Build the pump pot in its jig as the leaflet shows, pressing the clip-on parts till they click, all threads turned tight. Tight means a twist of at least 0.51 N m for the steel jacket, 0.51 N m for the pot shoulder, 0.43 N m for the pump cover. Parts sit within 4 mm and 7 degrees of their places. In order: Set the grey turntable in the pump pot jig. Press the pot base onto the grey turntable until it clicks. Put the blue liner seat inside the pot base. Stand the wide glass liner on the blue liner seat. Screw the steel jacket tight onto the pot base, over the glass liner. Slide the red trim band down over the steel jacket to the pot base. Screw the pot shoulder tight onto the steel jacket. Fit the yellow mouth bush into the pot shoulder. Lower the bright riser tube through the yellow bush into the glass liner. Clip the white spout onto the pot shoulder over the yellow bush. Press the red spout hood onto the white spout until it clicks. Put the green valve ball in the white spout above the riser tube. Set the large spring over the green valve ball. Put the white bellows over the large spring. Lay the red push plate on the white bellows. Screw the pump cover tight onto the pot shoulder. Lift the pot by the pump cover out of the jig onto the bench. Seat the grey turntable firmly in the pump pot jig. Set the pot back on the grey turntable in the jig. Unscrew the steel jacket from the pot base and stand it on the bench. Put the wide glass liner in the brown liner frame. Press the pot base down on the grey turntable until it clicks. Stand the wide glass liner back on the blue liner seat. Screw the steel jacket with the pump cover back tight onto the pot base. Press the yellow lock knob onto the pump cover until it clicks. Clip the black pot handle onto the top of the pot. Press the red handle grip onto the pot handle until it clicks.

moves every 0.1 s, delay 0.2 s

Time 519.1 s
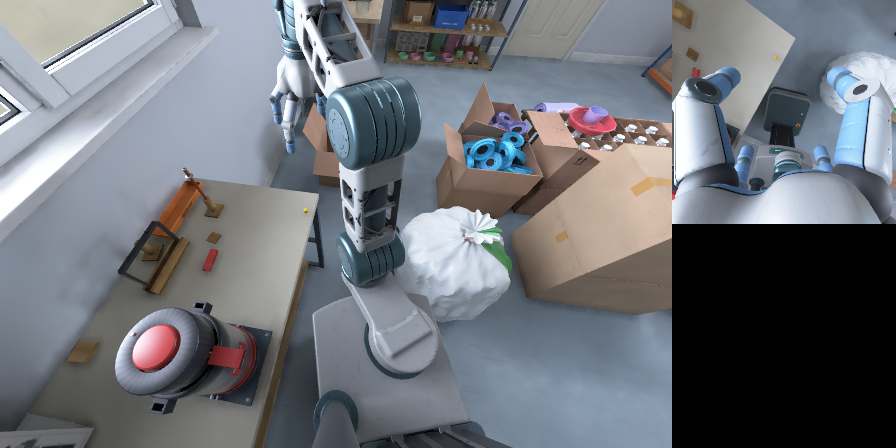C557 R483592381500600500592500460146t500417657i582500658m500583658r417500658e512547318

R498500499 B527502568
B529502573
B531502576
B531502575
B530502573
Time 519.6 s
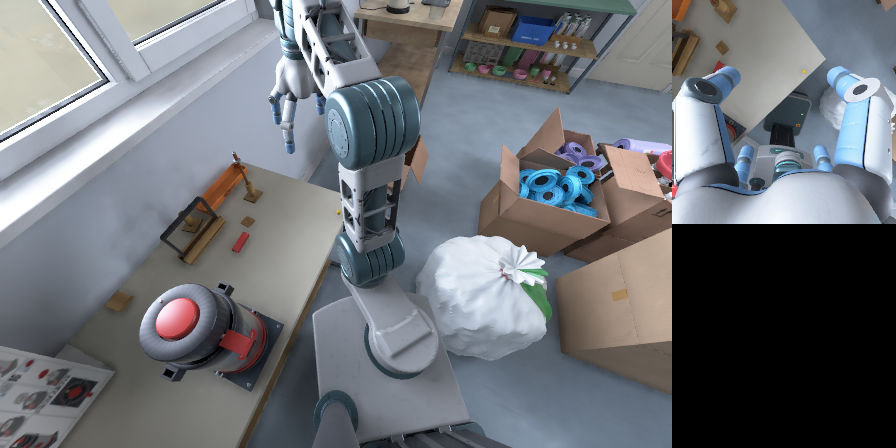C557 R483592381500600500592500460146t500417657i582500658m500583658r417500658e512547318

B527502568
B524502560
B521501550
B516501538
R502500500 B511501525
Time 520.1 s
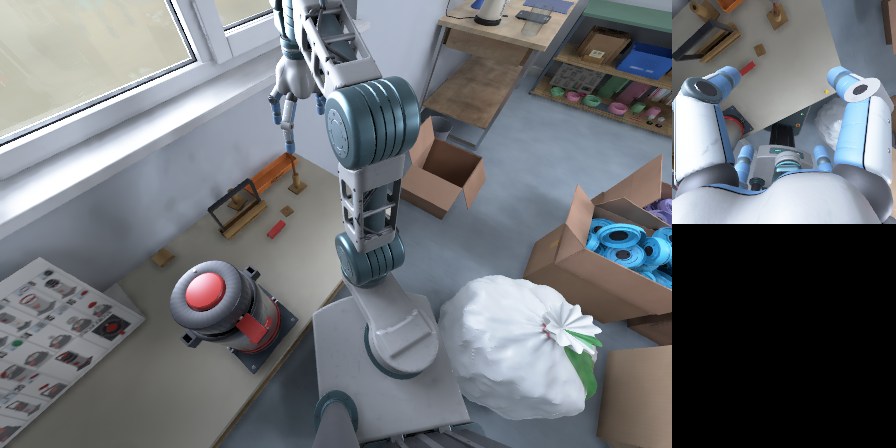C557 R483592381500600500592500460146t500417657i582500658m500583658r417500658e512547318

B506501512
R502499500
hold
hold
hold
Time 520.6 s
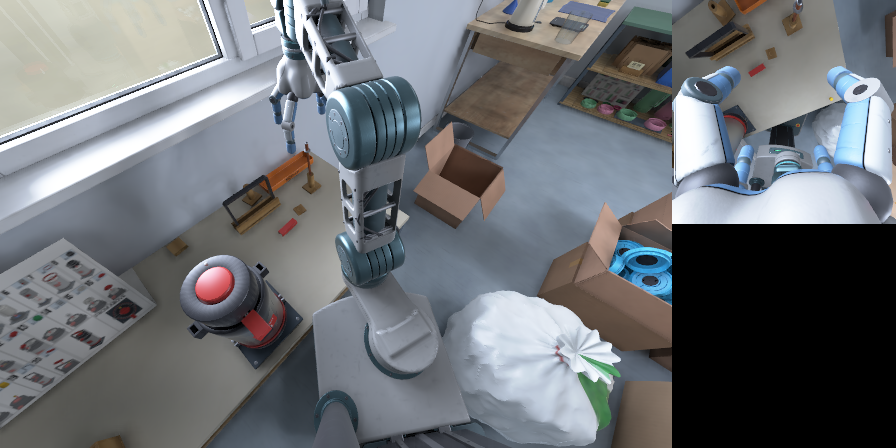C557 R483592381500600500592500460146t500417657i582500658m500583658r417500658e512547318

R509510499t500502500m500498500r502500500 B500500500
R518522498t500512500i490500500m500488500r512500500
R527531497500499500500
R532537497t500512500i490500500m500489500r511500500
R534541496500498500500t500512500i490500499m500489500r511500500
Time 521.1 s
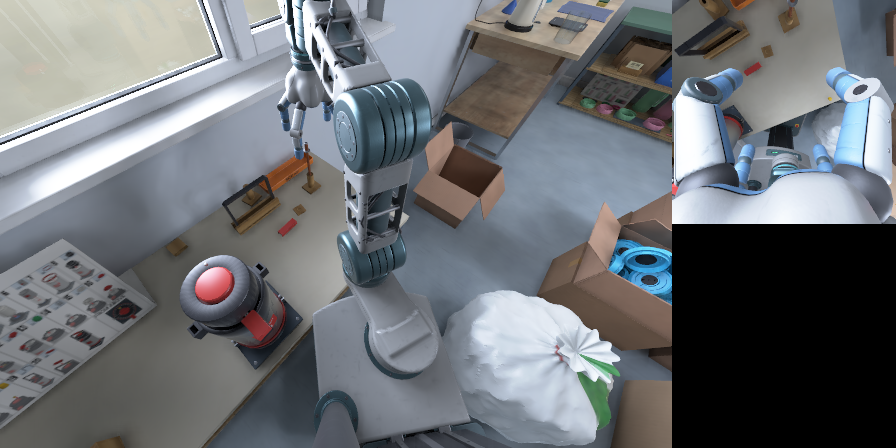C557 R490600380500600500592500461129t500426658i576500658m500575658r425500658e516546314

R535542496500498500500t500512500i490500500m500489500r512500500
R536543496500498500500t500512500i489500500m500489500r512500500
R536543496500498500500t500512500i488500500m500489500r511500500
R535542496501498500500t500512500i489500500m500488500r512500500
R535542496501498500500t500512500i489500500m500488500r512500500
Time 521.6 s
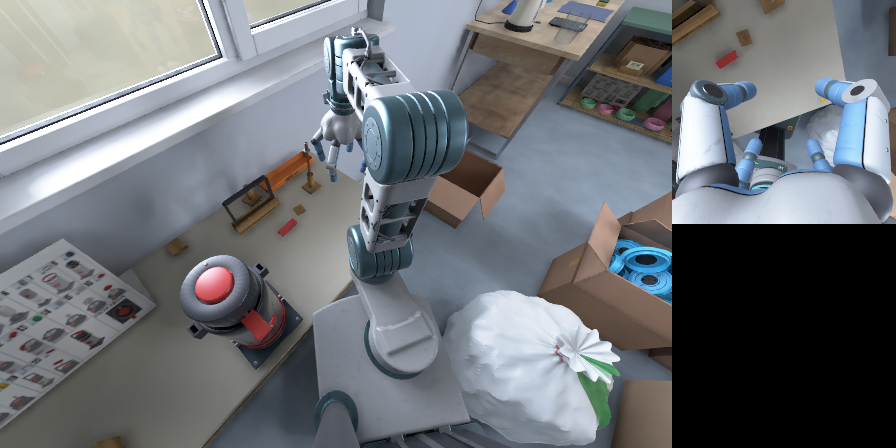C557 R509623378500600499593500464097t500444658i562500658m500560658r441500658e524546309

R535543495500498500500t500512500i488500500m500488500r512500500
R535543496500498500500t500512500i488500500m500488500r512500500
R535543496500498499500t500512500i488500500m500487500r513500500
R534543496501498499500t500512500i487500500m500487500r513500500
R534543496501498500500t500512500i487500500m500487500r513500500
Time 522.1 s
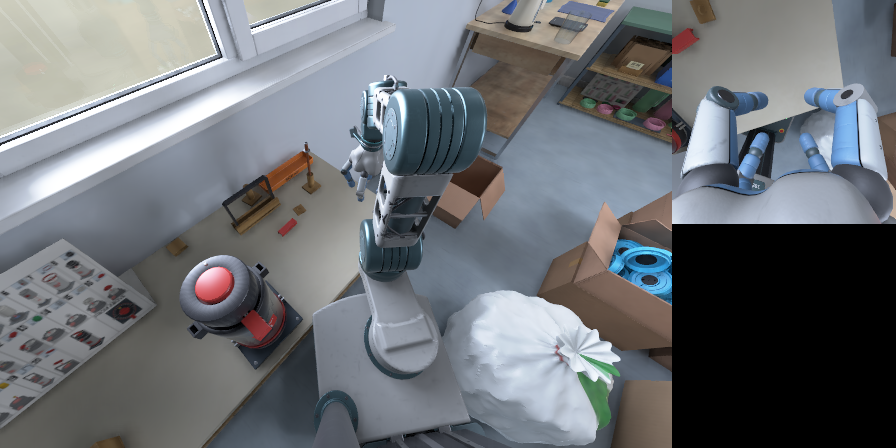C557 R528647376500600499595500468061t500462658i545500658m500543658r458500658e530546313

R534543496501498500500t500506500i487500500m500487500r513500500
R534543497501498500500t500505500i488500500m500494500r506500500
R531542497500498500500i494500500m500494500r505500500
R527538497t500502499i498500499m500497499r502500499
R521533498501499499500t500501500i497500500r502500500
